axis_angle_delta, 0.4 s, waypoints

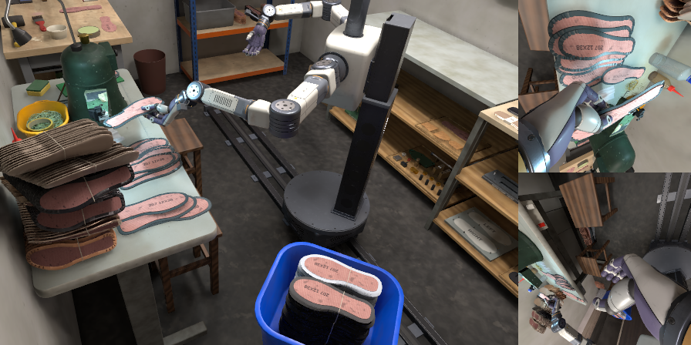R 568 -107 920, -8 100 2, 14 3 -99, 47, tips 15 16 124, 21 78 126, 4 77 125, -12 78 122, -28 80 109. L 588 624 930, 97 24 4, 0 -15 99, 0, tips 15 -37 124, 21 -51 126, 4 -51 123, -13 -48 122, -28 -49 109. Base. Camera -275 1541 1706, 31 -69 -65, -89 -45 6

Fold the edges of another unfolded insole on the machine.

right position: 0.0 0.0 0.0; gripper: 4.7; thumb: 0.0 0.0 0.0; index: 0.0 0.0 0.0; middle: 0.0 0.0 0.0; ring: 0.0 0.0 0.0; little: 0.0 0.0 0.0
left position: -0.5 11.3 -1.2; rotation: 0.01 0.01 1.00 18.8; thumb: 0.1 -1.5 -0.5; index: -0.1 1.2 -0.5; middle: 0.0 0.2 -0.1; ring: 0.1 0.2 -0.1; little: 0.0 -0.1 0.0
base: 0.0 0.0 0.0
